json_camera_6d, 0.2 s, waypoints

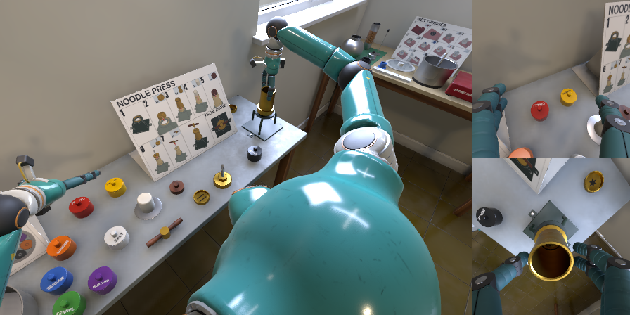R 128 -267 949, -3 68 73, -4 -73 68, 63, tips 0 -41 145, 12 40 146, -12 40 146. L -440 57 595, -26 -16 95, 96 -18 23, 126, tips 0 75 145, 12 -74 147, -12 -74 147. Base. Camera 691, 5 -68 -73
{"right": {"position": [0.128, -0.267, 0.949], "rotation": [-0.999, 0.007, -0.051, -0.040, -0.734, 0.678], "gripper": 0.063, "thumb": [0.000, -0.041, 0.145], "index": [0.012, 0.040, 0.146], "middle": [-0.012, 0.040, 0.146]}, "left": {"position": [-0.440, 0.057, 0.595], "rotation": [-0.132, -0.971, -0.201, 0.957, -0.178, 0.231], "gripper": 0.126, "thumb": [0.000, 0.075, 0.145], "index": [0.012, -0.074, 0.147], "middle": [-0.012, -0.074, 0.147]}, "base": [0.000, 0.000, 0.000]}

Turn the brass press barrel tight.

{"right": {"position": [0.128, -0.267, 0.949], "rotation": [-0.863, 0.350, -0.364, -0.504, -0.644, 0.576], "gripper": 0.063, "thumb": [0.000, -0.041, 0.145], "index": [0.012, 0.039, 0.146], "middle": [-0.012, 0.040, 0.146]}, "left": {"position": [-0.440, 0.057, 0.595], "rotation": [-0.132, -0.971, -0.201, 0.957, -0.178, 0.231], "gripper": 0.126, "thumb": [0.000, 0.075, 0.145], "index": [0.012, -0.074, 0.147], "middle": [-0.012, -0.074, 0.147]}, "base": [0.000, 0.000, 0.000]}
